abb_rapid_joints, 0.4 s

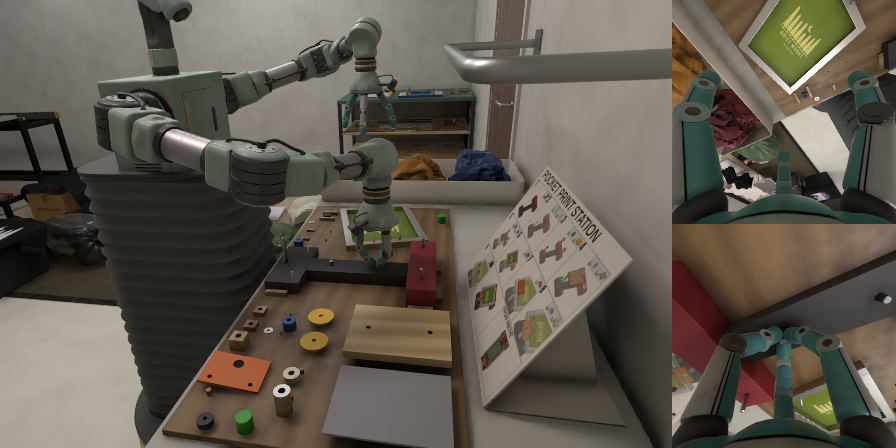R joints 79 25 -91 84 -131 101 82, 548 -124 58, 0 0 -100, -59 81 0, 3, tips 0 -11 146, 7 4 146, -8 4 146. L joints 107 46 -88 102 -120 127 -77, 479 245 300, 0 0 -100, 0 -100 0, 142, tips 0 82 147, 71 -41 147, -71 -41 147. Torso joints 331. Base. Camera 656 -984 521, -21 90 -39, 98 20 -6
T_ROB_R: MoveAbsJ [79.4,25.3,-90.6,84.1,-130.6,101.2,82.2], vmax, fine, tool0;
T_ROB_R: g_MoveTo 2.6;
T_ROB_R: Set_thumb [0.0,-10.7,145.6];
T_ROB_R: Set_index [7.2,4.0,145.8];
T_ROB_R: Set_middle [-7.8,4.3,146.0];
T_ROB_L: MoveAbsJ [107.0,45.8,-87.8,101.9,-120.3,126.7,-77.1], vmax, fine, tool0;
T_ROB_L: g_MoveTo 142.1;
T_ROB_L: Set_thumb [0.0,82.0,146.6];
T_ROB_L: Set_index [71.1,-41.0,146.5];
T_ROB_L: Set_middle [-71.1,-41.1,146.5];
Set_torso [330.6];
Set_base [0.0,0.0,0.0];

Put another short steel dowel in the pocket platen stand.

T_ROB_R: MoveAbsJ [79.2,25.2,-90.7,83.9,-130.6,101.0,81.7], vmax, fine, tool0;
T_ROB_R: g_MoveTo 11.6;
T_ROB_R: Set_thumb [0.0,-15.7,145.9];
T_ROB_R: Set_index [11.4,6.6,146.2];
T_ROB_R: Set_middle [-12.3,6.9,146.3];
Set_base [-0.1,0.0,0.0];
